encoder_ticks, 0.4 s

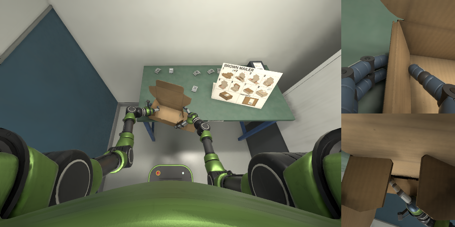R joints -1 -6 76 99 -23 133, 533 -67 36, 37 77 -52, -93 31 -21, 126, tips 0 -91 136, 12 89 138, -12 90 138. L joints 7 11 61 70 -71 20, 630 130 32, 71 -34 -62, -35 -93 10, 29, tips 0 23 146, 12 -22 146, -12 -22 147. Torso joints 746. Base. Head 0 62. Camera 96 -1 913, 47 0 -88, 0 -100 0
2042,1976,2913,3173,1786,3564,126,0,-91,136,12,89,138,-12,90,138,2127,2168,2745,2846,1240,2271,29,0,23,146,12,-22,146,-12,-22,147,746,0,0,2048,2048,2753

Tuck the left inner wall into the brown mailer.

2040,1977,2910,3185,1786,3548,126,0,-89,137,12,87,139,-12,87,139,2132,2179,2704,2871,1240,2221,26,0,22,146,12,-21,146,-12,-19,146,745,0,0,2048,2048,2753
